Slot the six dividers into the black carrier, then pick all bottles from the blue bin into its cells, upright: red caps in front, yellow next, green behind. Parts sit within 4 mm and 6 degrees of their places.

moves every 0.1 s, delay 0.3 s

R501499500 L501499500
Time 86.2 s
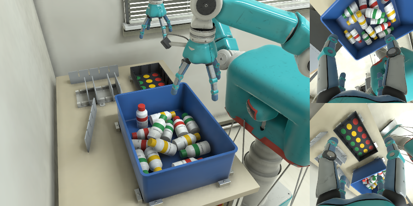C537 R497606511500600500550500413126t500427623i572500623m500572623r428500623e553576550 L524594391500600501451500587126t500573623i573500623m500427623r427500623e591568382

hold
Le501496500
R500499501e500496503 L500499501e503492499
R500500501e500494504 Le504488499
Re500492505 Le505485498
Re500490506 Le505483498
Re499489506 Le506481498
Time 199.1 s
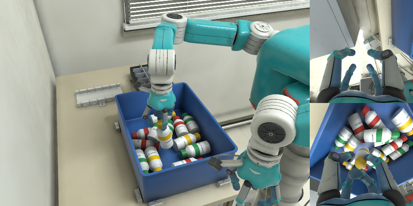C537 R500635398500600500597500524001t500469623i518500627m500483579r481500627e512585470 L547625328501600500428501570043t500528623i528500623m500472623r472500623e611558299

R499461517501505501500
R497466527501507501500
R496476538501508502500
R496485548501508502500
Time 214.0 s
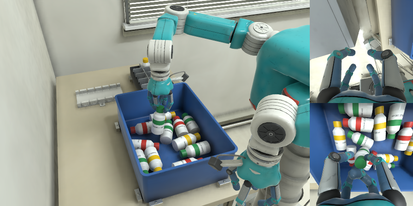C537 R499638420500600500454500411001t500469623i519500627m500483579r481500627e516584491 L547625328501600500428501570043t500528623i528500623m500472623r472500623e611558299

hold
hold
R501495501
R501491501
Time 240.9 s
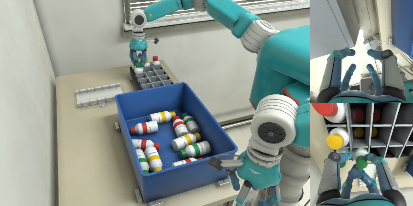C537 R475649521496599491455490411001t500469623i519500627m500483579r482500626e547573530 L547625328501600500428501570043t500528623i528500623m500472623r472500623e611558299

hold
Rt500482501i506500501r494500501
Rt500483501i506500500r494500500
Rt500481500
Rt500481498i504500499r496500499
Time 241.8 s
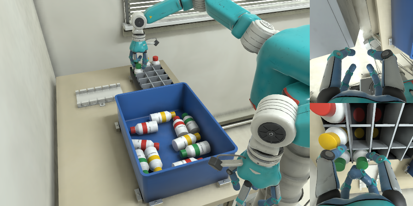C537 R475650521495599491455490411025t500445623i524500626m500483579r477500626e546573530 L547625328501600500428501570043t500528623i528500623m500472623r472500623e611558299

Ri499500500
hold
hold
R503488505
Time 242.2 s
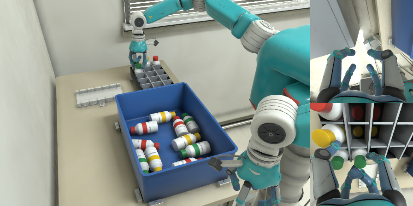C537 R475650520495599490455489411035t500435621i523500627m500483579r478500626e546573530 L547626328501600501428501570043t500528623i528500623m500472623r472500623e611558299

R503474505
R503458504t500487496
R503446504501500499500t500488496
R501440499501497500500t500492497i501500499r499500499
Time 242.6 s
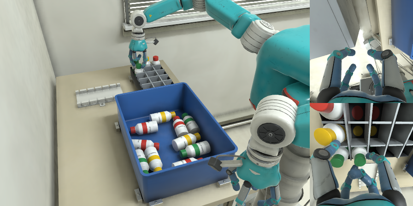C537 R475647520495599490455489411037t500433621i523500627m500483579r478500626e547573530 L547626328501600501428501570043t500528623i528500623m500472623r472500623e611558299

R502443493501491499500t500493497i503500499r497500499
R505461481502476498500t500494498i504500499r496500499
R508481470503460497500t500494498i503500499r497500499
R509494464502453497500t500495498i501500499r499500499
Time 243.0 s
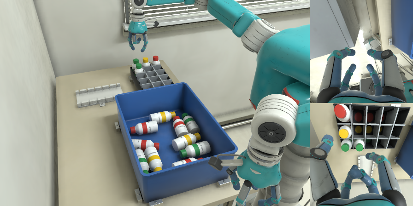C537 R475625520496600491458490410051t500419616i523500626m500483579r478500626e550572532 L547625328501600500428501570043t500528623i528500623m500472623r472500623e611558299

R509498462500452496500t500494496i499500498r500500498
R509499463499452496500t500494496
R510499463498451495500t500494496
R510499463497452495500
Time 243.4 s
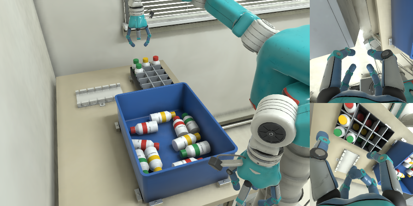C537 R479617507504600494514493401058t500411613i526500625m500483579r475500624e547570529 L547625328501600500428501570043t500528623i528500623m500472623r472500623e611558299

R509499463496452494500t500496497e486492483
R509499463494452494500t500496497e485491481
R509498463492453494500t500496497e484491479
R510499463491453493500t500496497e485493479
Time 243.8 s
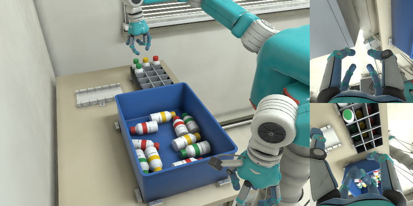C537 R482617491515599498575487435065t500405609i525500623m500483579r475500623e541568523 L547625328501600500428501570043t500528623i528500623m500472623r472500623e611558299

R510499463490453492500t500495496
R509499464489454492500t500497497
R509499464488454492500
R509499464487455492500
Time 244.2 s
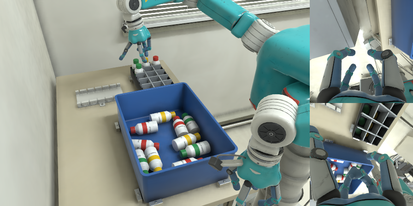C537 R486617474526597501597474502070t500400605i525500623m500483579r475500623e534564515 L547625328501600500428501570043t500528623i528500623m500472623r472500623e611558299

R510499463485455491500
R509498463484455490500e485501471
R509499463483455490500e486502470
R509499463482456490500
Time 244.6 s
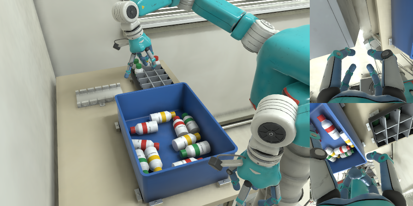C537 R490617459536593505569470566072t500398602i525500623m500483579r475500623e527564504 L547625328501600500428501570043t500528623i528500623m500472623r472500623e611558299

R510503465482459490500
R508520473485468492500
R507538482489478494500
R510546493494489497500
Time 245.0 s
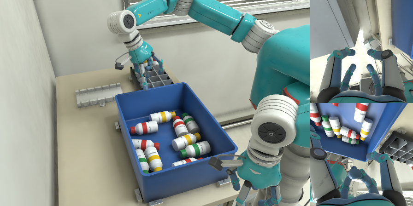C537 R494617442545589509508486599072t500398602i525500623m500483579r475500623e521565491 L547625328501600500428501570043t500528623i528500623m500472623r472500623e611558299

R515546501e497514505
R519542504499500500500e499512509
R521538505e500515513
R520534505
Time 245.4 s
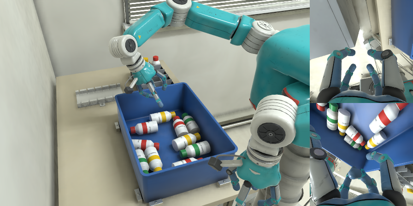C537 R498634436549586510480500598072t500398602i525500623m500483579r475500623e516573485 L547626328501600500428501570043t500528623i528500623m500472623r472500623e611558299

R518529504
R513519503
R507510502
R504505502
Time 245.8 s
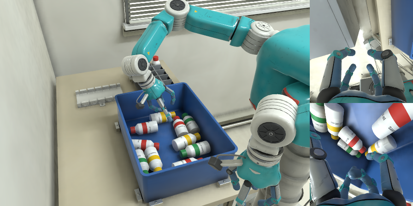C537 R506650437549586510480500598072t500398602i525500623m500483579r475500623e516579490 L547625328501600500428501570043t500528623i528500623m500472623r472500623e611558299

hold
hold
hold
R506507502497496500500
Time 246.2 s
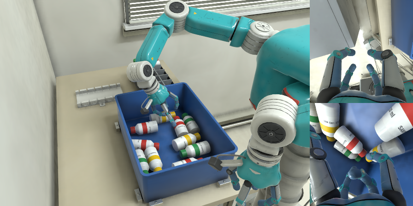C537 R509655438549586510480500598072t500398602i525500623m500483579r475500623e516581491 L547625328501600500428501570043t500528623i528500623m500472623r472500623e611558299

R511517504495492499500
R514522505495492499500
R514522504496494499500t500499499
R512518503
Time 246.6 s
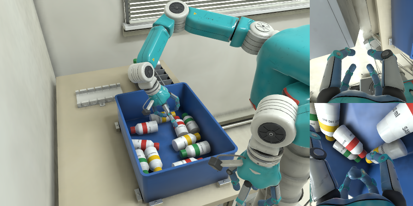C537 R510658439549587509476503597072t500398602i525500623m500483579r475500623e516582492 L547625328501600501428501570043t500528623i528500623m500472623r472500623e611558299

R509514502499499500500
R505507501t500501501
hold
hold
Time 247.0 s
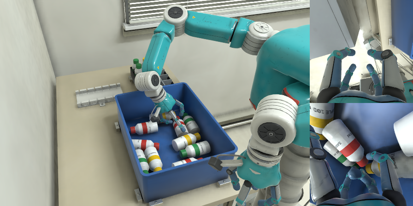C537 R515667440550586509469508595073t500397602i525500623m500483579r475500623e516586493 L547625328501600500428501570043t500528623i528500623m500472623r472500623e611558299

Rt500499500i495500501r505500501
Rt500499499
Ri495500501r505500501
Rt500501500i495500501r505500501
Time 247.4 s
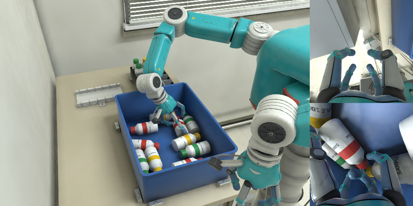C537 R516668440549586509469508595071t500398603i525500623m500483579r475500623e516587494 L547625328501600500428501570043t500528623i528500623m500472623r472500623e611558299

Rt500501501i495500501r505500501
Rt500499499i495500500r505500500
Ri495500500r506500499
Ri493500499r507500499
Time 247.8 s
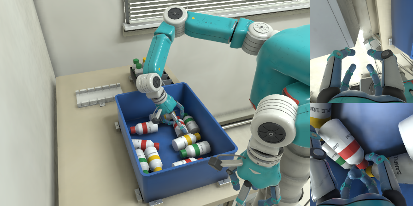C537 R516668440549586509469508595070t500400604i520500625m500483579r480500625e516587494 L547625328501600500428501570043t500528623i528500623m500472623r472500623e611558299

hold
Rt500501501
Rr507500498
hold
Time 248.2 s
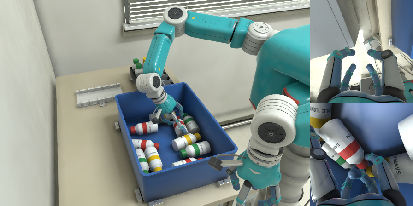C537 R516668440549587509469508595072t500397602i520500627m500483579r482500626e516587494 L547625328501600500428501570043t500528623i528500623m500472623r472500623e611558299

R501498500
R500490500500504501500
R500481499500509503500
R500476499499510506500
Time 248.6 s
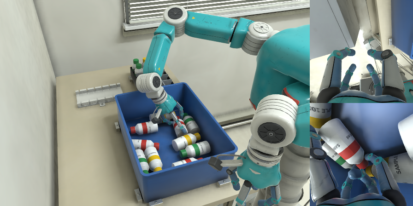C537 R516668440549586509469508595071t500398603i520500627m500483579r482500627e516587494 L547625328501600500428501570043t500528623i528500623m500472623r472500623e611558299

R501476498499508508500
R501479497499504511500
R501482496499501512500e507483508
R502485496499498512500
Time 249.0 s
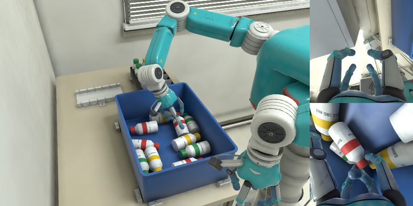C537 R516661440545589503480507598071t500398603i520500627m500483579r482500626e518583497 L547625328501600500428501570043t500528623i528500623m500472623r472500623e611558299

R503486496499497512500
R504488496499496511500
R504489495499495510500
R504489493500494509500
